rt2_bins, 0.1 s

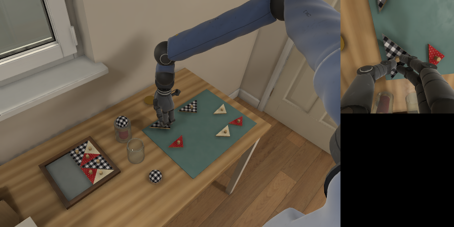R 622 -597 815, 0 0 -100, -87 49 1, 2, tips 0 -13 176, 15 14 179, -15 8 177. Camera 266 100 1691, 29 -63 -72, -88 -47 6

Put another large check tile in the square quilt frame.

0 129 132 146 128 128 133 255 128 127 128 128 128 128 128 129 128
